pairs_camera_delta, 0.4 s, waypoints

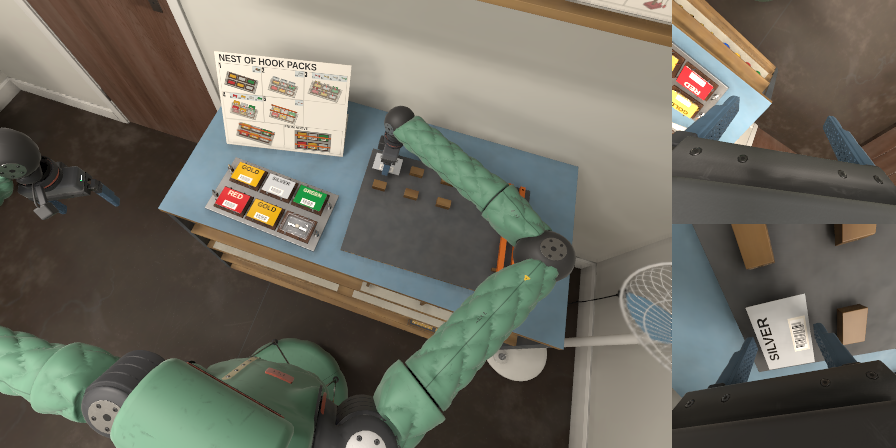R 179 -212 1128, -1 37 93, -30 88 -36, 74. L -583 -46 772, -2 37 93, -98 16 -8, 110. Base. Camera 1000, 2 -37 -93

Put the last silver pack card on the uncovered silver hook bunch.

R: position x=+0 y=+0 z=+0 grip=-12 | L: position x=+0 y=+0 z=+0 | base forward=+0 left=+0 turn_left=+0.0
